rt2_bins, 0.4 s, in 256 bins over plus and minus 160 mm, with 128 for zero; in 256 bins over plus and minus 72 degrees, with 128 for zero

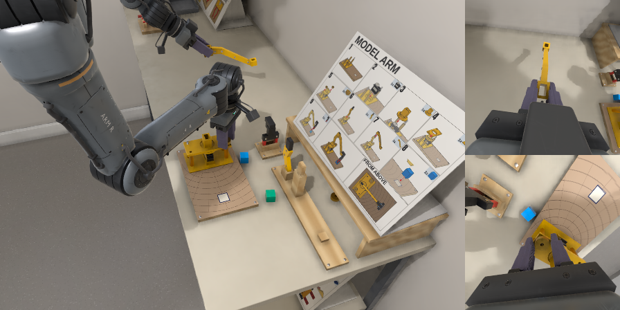R 352 44 89, 0 0 -100, -69 -72 0, 34. L 393 398 179, 74 -9 -67, -12 -99 0, 22. Base. Camera 140 -680 793, 21 67 -71, 95 -30 1

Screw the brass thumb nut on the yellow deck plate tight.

0 128 128 128 128 128 211 163 128 128 128 128 128 128 254 128 128 128
